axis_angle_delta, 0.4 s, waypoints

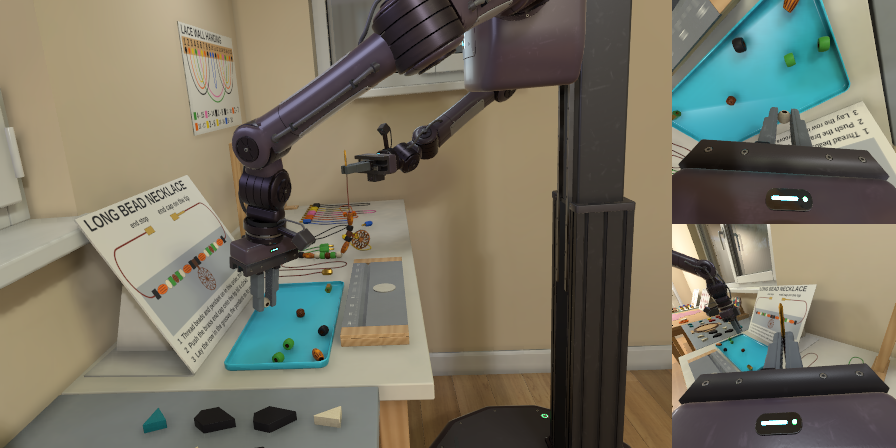R 413 -174 228, 71 70 0, 70 -71 -1, 4. L 537 303 78, 15 -12 -98, 63 78 0, 16. Base. Camera 305 1141 417, 11 -96 -24, -99 -9 -8

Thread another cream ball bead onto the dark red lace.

right position: 0.0 0.0 0.0; rotation: 0.82 0.31 -0.47 0.1; gripper: 0.0
left position: -3.4 -10.7 4.9; rotation: -0.68 -0.73 -0.07 17.6; gripper: 0.9
base: 0.0 0.0 0.0
